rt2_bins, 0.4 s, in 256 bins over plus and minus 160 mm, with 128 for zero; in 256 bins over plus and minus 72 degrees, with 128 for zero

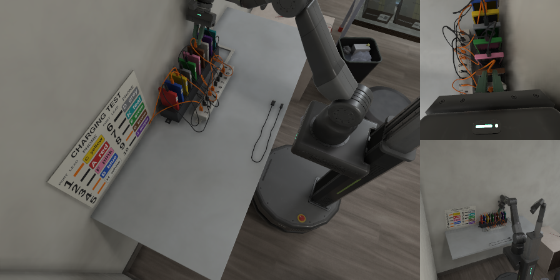R 709 -59 196, -1 50 -87, 100 2 0, 11. Base. Camera 276 705 991, 20 -41 -89, -90 -44 0

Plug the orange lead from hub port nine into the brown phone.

0 128 128 118 128 128 128 255 128 128 128
